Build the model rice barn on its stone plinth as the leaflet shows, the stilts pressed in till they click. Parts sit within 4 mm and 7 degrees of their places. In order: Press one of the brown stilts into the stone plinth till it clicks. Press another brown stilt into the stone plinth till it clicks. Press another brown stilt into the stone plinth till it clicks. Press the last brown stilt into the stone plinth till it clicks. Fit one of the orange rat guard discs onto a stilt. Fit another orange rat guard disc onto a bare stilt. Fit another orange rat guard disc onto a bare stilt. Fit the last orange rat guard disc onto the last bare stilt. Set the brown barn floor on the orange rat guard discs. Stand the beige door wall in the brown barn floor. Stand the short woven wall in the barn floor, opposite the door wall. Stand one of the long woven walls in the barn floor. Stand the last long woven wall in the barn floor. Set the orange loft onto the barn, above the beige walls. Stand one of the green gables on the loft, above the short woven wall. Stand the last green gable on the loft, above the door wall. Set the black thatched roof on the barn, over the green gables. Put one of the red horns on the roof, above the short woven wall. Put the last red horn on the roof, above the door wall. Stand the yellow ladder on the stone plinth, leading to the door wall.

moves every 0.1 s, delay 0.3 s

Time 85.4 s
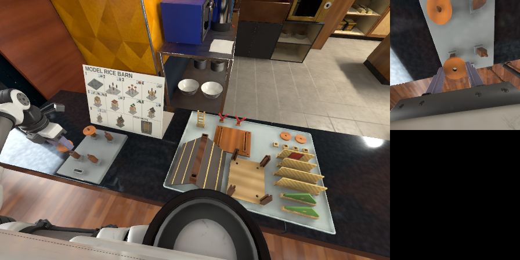C552 R367632328501600501598499478048e410574249 E508552

R500500500
R500501500501499500500
R500504499
R500507499501500500500
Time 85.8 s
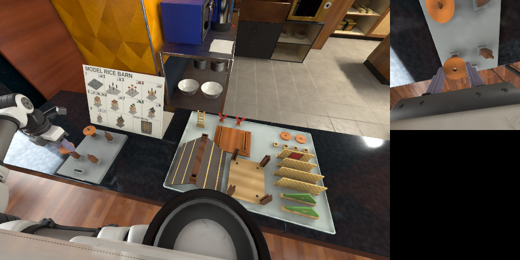C552 R366634328500600501598500478048e409575249 E508552

R500509499
R500510500
R500510500
R500511500
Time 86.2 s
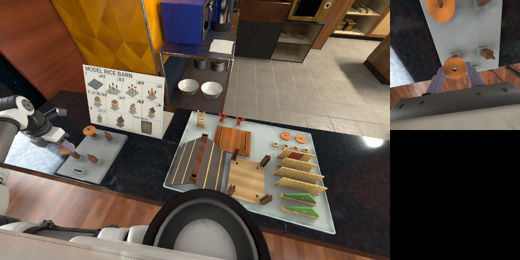C552 R366637328500600502598500479048e409576248 E508552

R500511500
R500510500
hold
hold
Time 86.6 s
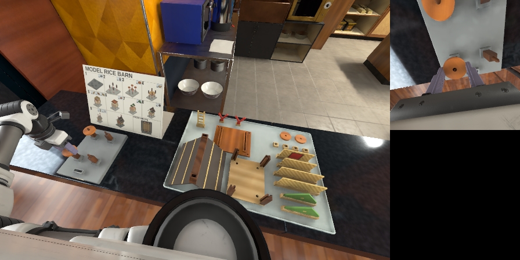C552 R366641328500600502598500479048e410578248 E508552

R500502500500500500518
hold
hold
hold
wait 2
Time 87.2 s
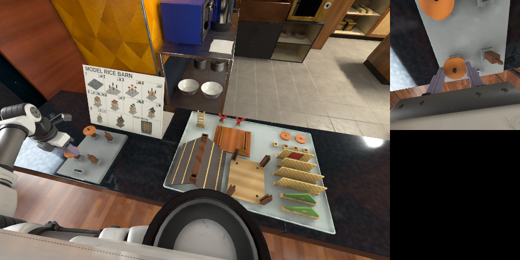C552 R366643328500600502598500479048e409579248 E508552

R500497500
R500488500
R502477500
R510471501
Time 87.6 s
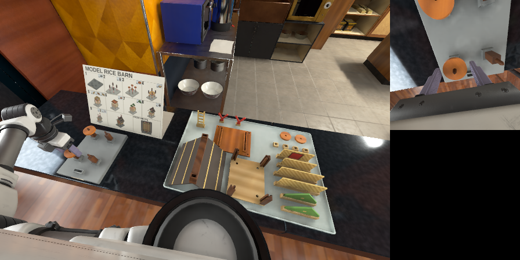C552 R366643328500600502598500479066e410579248 E508552

R521472503500499499500
R535480506500498499500
R547488507500497500500
R554493507500497500500e500498491
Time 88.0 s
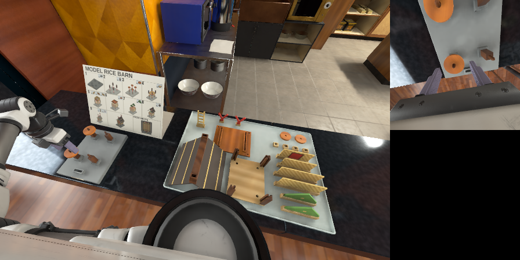C552 R369634328500600502598500479066e410573246 E508552

R556494508500497500500e500499495
R556495509
R556495508500498499500
R556494508500497499500
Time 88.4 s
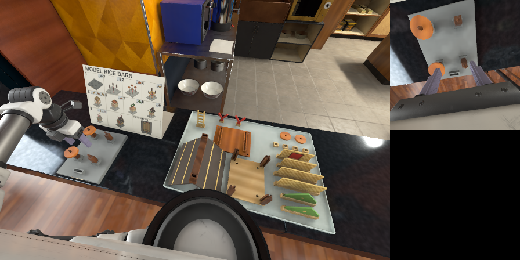C552 R389629331500600502598501483066e410572242 E508552

R556494508499497499500
R557495509499497499500
R557495509500497500500
R556495508500498500500
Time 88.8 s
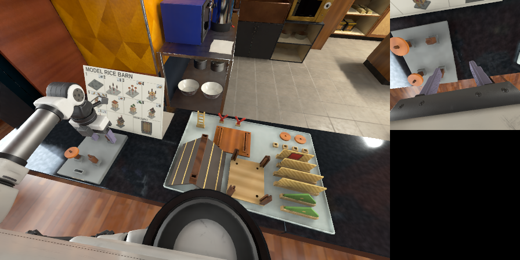C552 R413627335500600502599501486066e410570245 E508552

R556495507500498499500
R557495508500497499500
R556495508500497499500e504496530
R556495508500497499500e506498534
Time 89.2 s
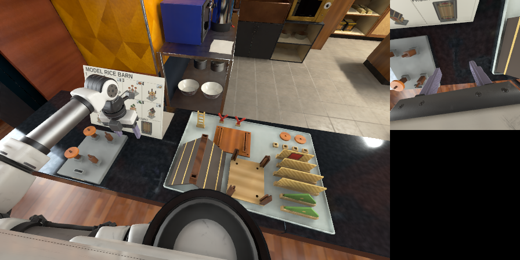C552 R438624338499600501600501490066e410567253 E508552

R556495508500497500500
R557497508500498500500
R557500508500498499500
R557501507500497499500
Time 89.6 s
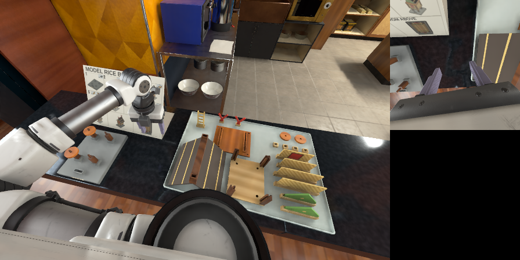C552 R462622341500600501600500495066e413564268 E508552

R556501508500497500500
R556501508500497500500
R557501508500497499500
R557501507500498499500e532500545
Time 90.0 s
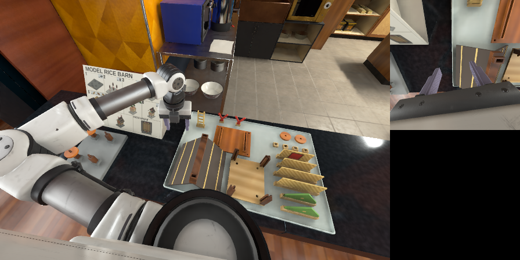C552 R486622345500600501600500499066e420561287 E508552

R556501507500498500500e534501543
R556503507501497500500
R556506508501497499500
R556510508500498499500
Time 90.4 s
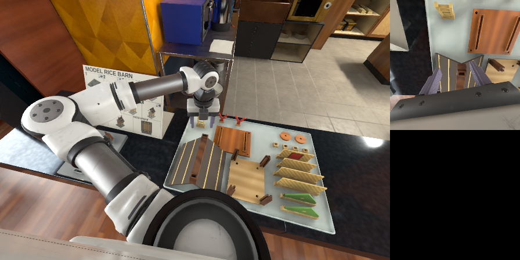C552 R510622348500600500600500502066e434561307 E508552

R555513507500498500500
R554514507500497500500
R554515507500497499500
R554515507500497499500
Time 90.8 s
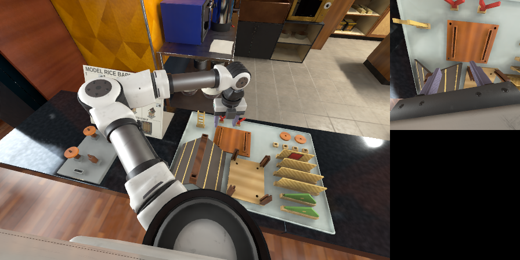C552 R534625351500600500600500506066e452562322 E508552

R554515507
R555514507501498500500
R554514507501497500500
R554514507501497499500
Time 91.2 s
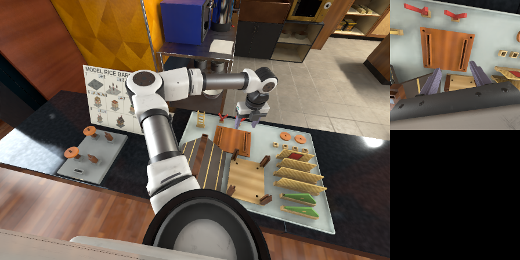C552 R557632355500600500599500511066e474565333 E508552

R554515507500497499500
R554515507
R554515507501498500500
R552515507501497500500
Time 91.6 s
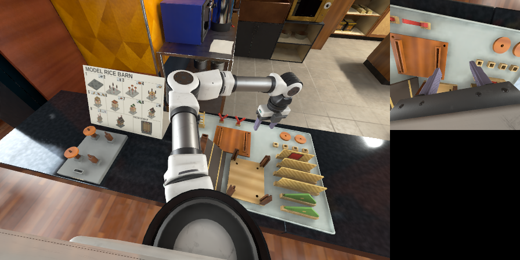C552 R580638358500600500599500515066e497570337 E508552

R548514507
R537511506501498499500
R526507504
R513503503
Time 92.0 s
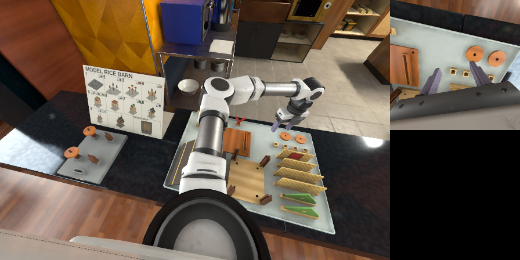C552 R603645361499600500598501519066e521575335 E508552

hold
hold
hold
hold
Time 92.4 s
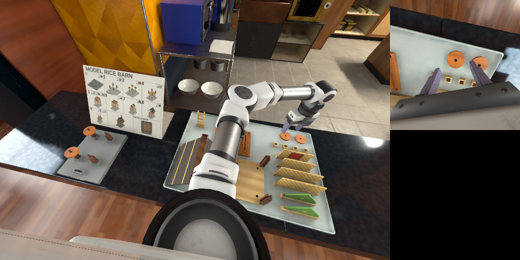C552 R613647362500600500598500520066e529577333 E508552

hold
R501510500499500500500
R501519500
R501525500
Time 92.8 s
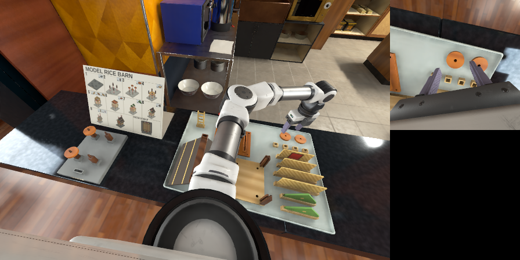C552 R613647362500600500598500520066e528577333 E508552

R500524501
R499520500
R500514500
R500507500
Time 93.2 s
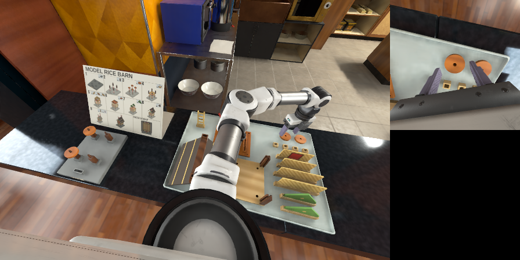C552 R613657362500600499598500520066e530582332 E508552

R500503500
hold
R500500500500500500479
hold
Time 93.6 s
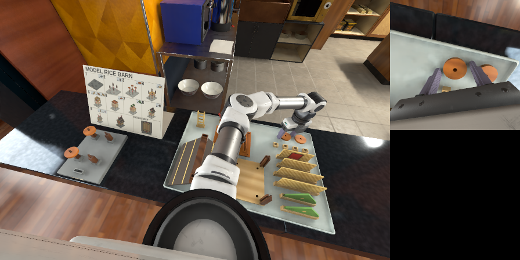C552 R613661362500600499598500520066e530584332 E508552

hold
hold
hold
hold
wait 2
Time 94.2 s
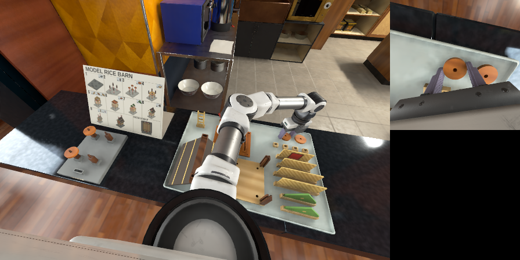C552 R613661362500600499598500520048e530584332 E508552

R498488500
R494477500
R482471499500501500500
R469471499500502500500
R457476499499502500500e452487511
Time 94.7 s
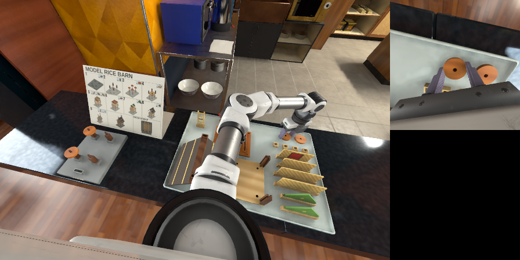C552 R612657362500600500598500520048e528581332 E508552

R450481498499503500500e447491509
R447484498500503500500
R446484498500503500500
R445485498499503500500
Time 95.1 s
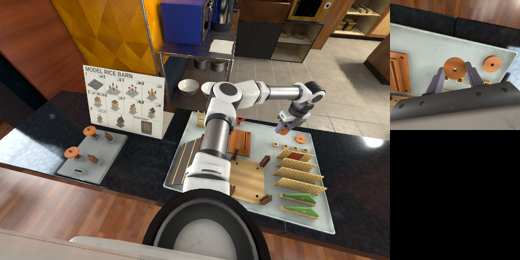C552 R598646362500600500598500517048e509575337 E508552

R445485498499503501500
R445485498499503501500
R445485498500503500500
R445486498500503500500
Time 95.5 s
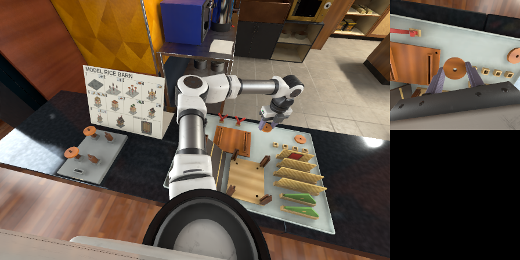C552 R575640361501600500599499513048e486570336 E508552

R446485499500503501500
R446485499499503501500
R446485498499503500500
R445485498500503500500
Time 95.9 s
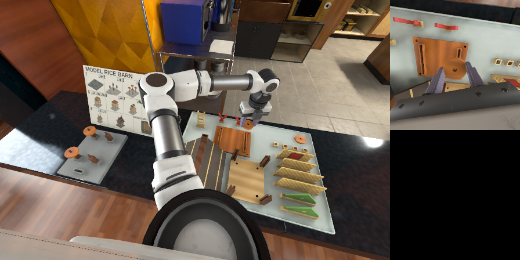C552 R551633360501600501600499508048e464565329 E508552

R445485498500503501500e459495471
R446485498499503501500
R447485498499503500500
R445487498500502500500
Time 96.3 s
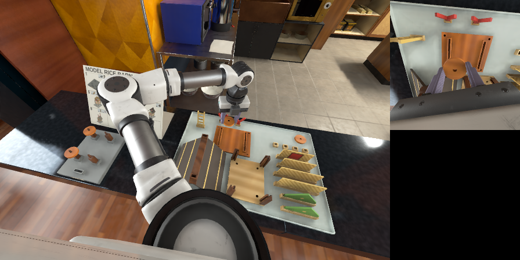C552 R528627359501600501600499504048e445562317 E508552

R444489498500502500500
R444491498500503501500
R445494498500503501500
R444495498500503500500e477505465
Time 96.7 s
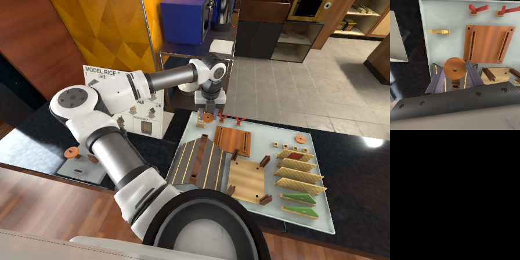C552 R505621358501600500600499500048e430560302 E508552

R444495498499503500500
R444496498499503500500
R444497498500503501500
R443498498500503501500
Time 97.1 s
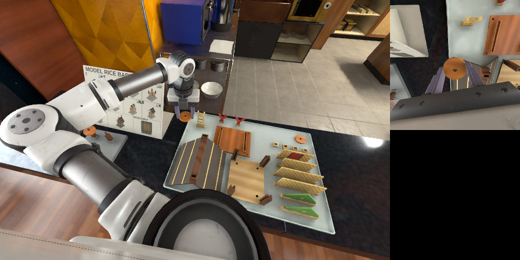C552 R481618357501600501600499495048e420561287 E508552

R444499497500503500500
R444503497500503500500
R444506498500503501500
R444508498500503501500
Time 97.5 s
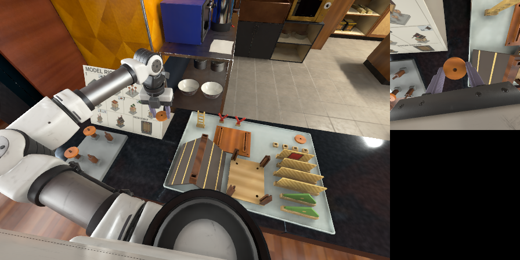C552 R457616356500600500600500490048e415562274 E508552

R445510498500503500500
R445512497500503500500
R445513497500503501500
R445513498500503501500e498510495
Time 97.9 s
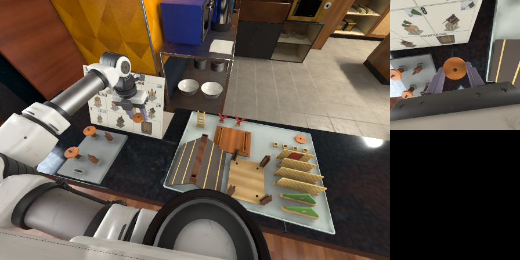C552 R433619355501600500599499486048e412565266 E508552

R447513498500503501500e499511498
R453516498500503500500
R462518498
R476519499500501501500
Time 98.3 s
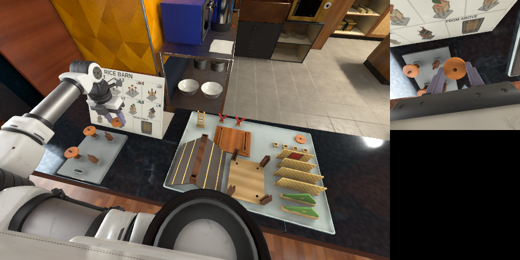C552 R409624354501600500598499481048e411569264 E508552

R488520500
R496513500
hold
R500500500
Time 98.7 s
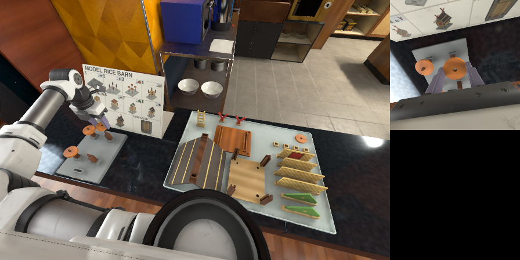C552 R395631353501600500598499479048e411573265 E508552

hold
R501501500
R501504499
R501508499501500500500
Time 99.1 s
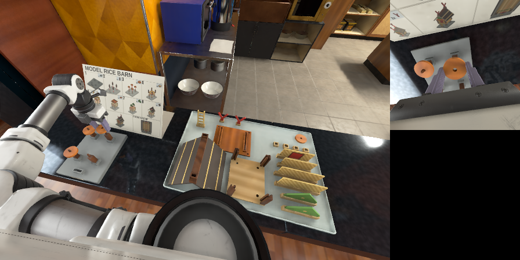C552 R395634353500600500598500479048e411573265 E508552

R500510499
R500510499
R500510500
R500511500
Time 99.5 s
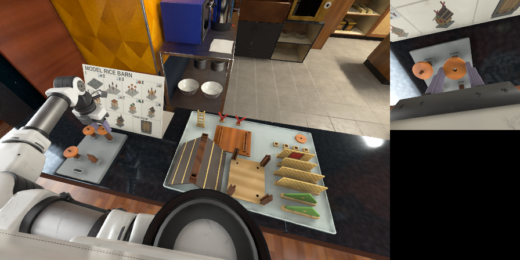C552 R395636352500600501598500479048e411575264 E508552

R500511500
R500510500
R500506500
hold
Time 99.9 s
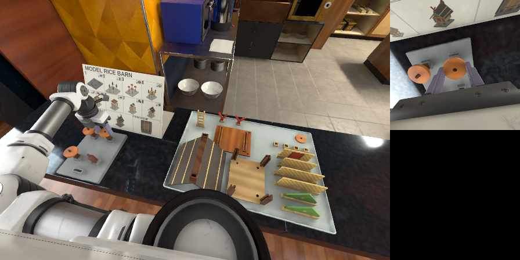C552 R395641352500600501598500479048e411577264 E508552

hold
R500502500500500500518
hold
hold
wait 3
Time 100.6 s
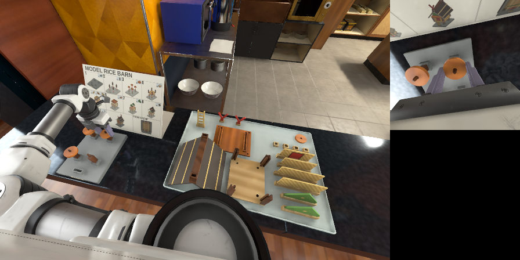C552 R395642352500600501598500479050e411578264 E508552

R500493500
R501482500
R506473500500501500500
R516469500500502500500
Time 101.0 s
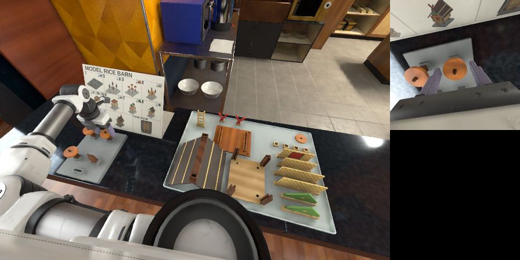C552 R395642352500600501598500479066e411577264 E508552

R529471501500503500500
R542478501500504500500
R551484501500504499500
R555486501499504499500
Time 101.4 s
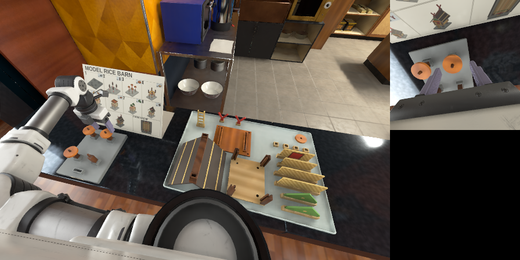C552 R400631352500600501597500477066e411571262 E508552

R555486502499504500500
R555487502500505500500
R556487501500505500500
R556487501500505499500e504496515
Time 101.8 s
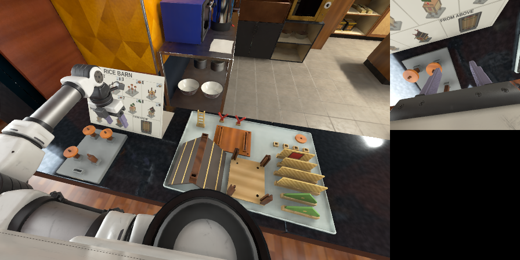C552 R421624353500600501596500471066e412566264 E508552

R555489501500504499497
R556493501500504499500
R557497501500505500493
R556502502500505500500
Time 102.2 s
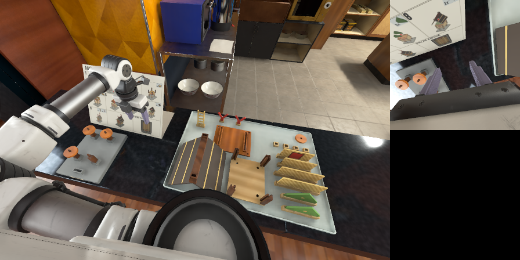C552 R445618353500600501593500464066e413563270 E508552

R556504502499505500500
R557505501499505499500
R557505501500505499500
R556505501500505499500
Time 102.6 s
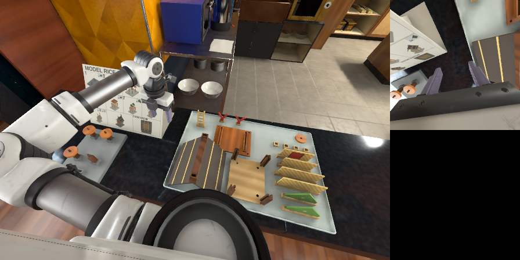C552 R469617354500600501591501458059e418561282 E508552

R556505501500505500500
R557506501500505500500
R557508501500505500500
R556509501500505499500
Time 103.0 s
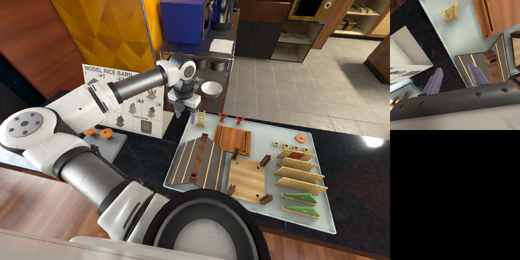C552 R493620354500600500587500451059e427561298 E508552

R555510501501505499500e535507535
R555511500501505500500e536508533
R556511500500505500500
R556511501500505499500
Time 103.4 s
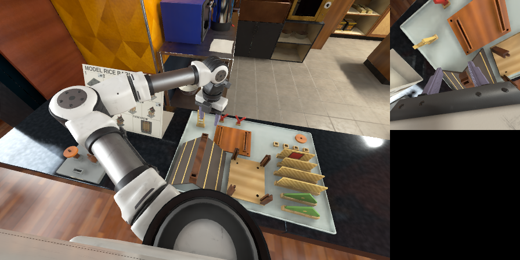C552 R517623355500600500583500445059e441562314 E508552

R555511501500505499500
R555511501500505500500
R556511500501505500500
R555511500501505500500
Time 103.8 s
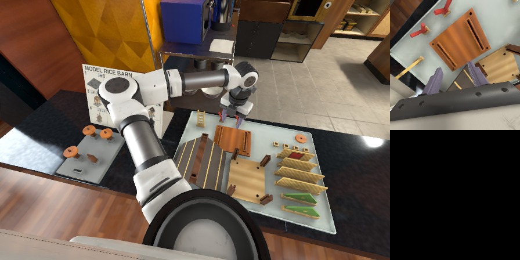C552 R541628355500600500579500439059e459564327 E508552

R555510501500505499500
R555510501500505499500
R555511501500505500500
R555511501501505500500
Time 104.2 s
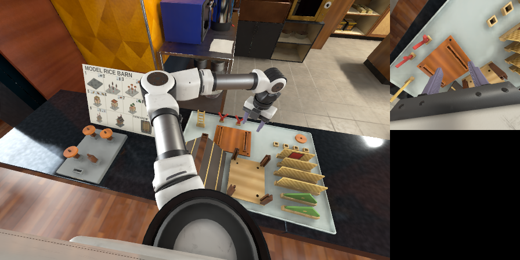C552 R565633356500600500574500433059e481567335 E508552

R556511500501505500500
R555511500500504499500
R555511501500505499500
R555511501501505500500
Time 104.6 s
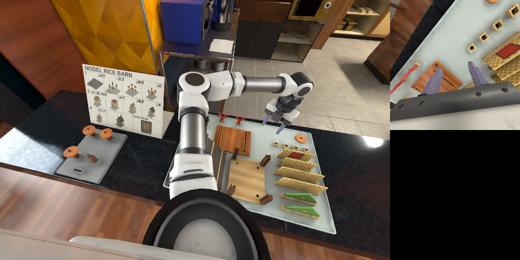C552 R589637356500600500569500428059e505571337 E508552

R554511501501505500500
R551511501501504499500
R543510501501504499500
R533507501501503500500
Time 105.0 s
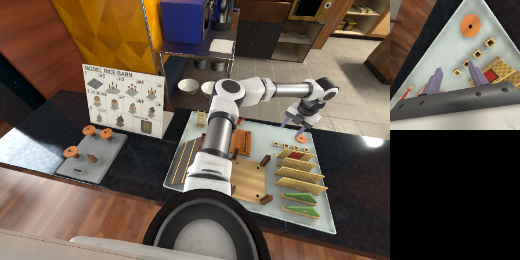C552 R613642356499600500564500423059e530575332 E508552

R520504501500502500500
R508501501
hold
hold
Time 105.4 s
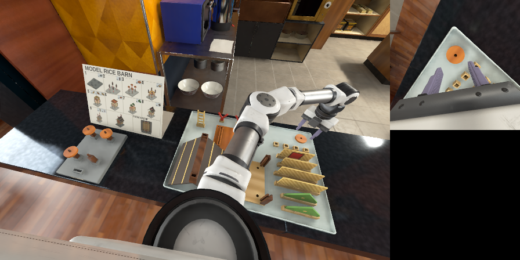C552 R630646357499600500560500420059e547579324 E508552

R500500501
hold
hold
R500507502
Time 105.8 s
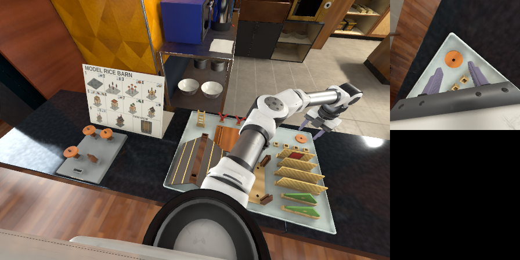C552 R631646357500600500560500420059e547579324 E508552

R499514503
R499518502
R500518501
R500517500
